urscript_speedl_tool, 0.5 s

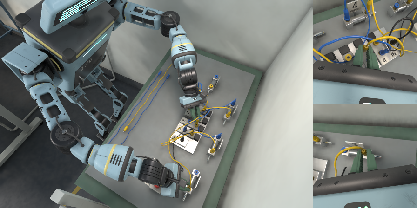R 108 839 124, 66 74 -11, -16 0 -99, 11. L 178 840 424, 22 74 -63, -94 -1 -35, 11. Base. Camera 939, -1 86 52, 100 1 0

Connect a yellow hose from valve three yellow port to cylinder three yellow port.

speedl(in_tool([-0.020, 0.002, 0.029, 0.00, -0.01, 0.00]), a=5) # right
rq_move(255) # right
speedl(in_tool([-0.021, -0.002, 0.028, 0.00, -0.01, 0.00]), a=5) # left
rq_move(254) # left
set_base([0.000, 0.000, 0.000])
